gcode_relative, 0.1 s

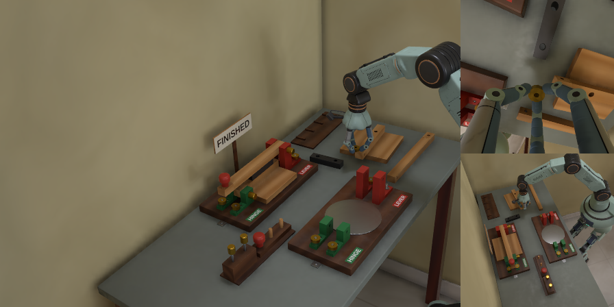R 447 -308 93, 1 -1 -100, -44 -90 1, 21, tips 0 -19 146, 16 9 146, -16 9 146. Base. Camera 141 1394 1150, 36 -77 -52, -93 -36 -9

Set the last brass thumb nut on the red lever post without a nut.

G91 G1 X-14.1 Y16.3 Z2.8 A-0.2 B-0.1 C-8.6 S6.3
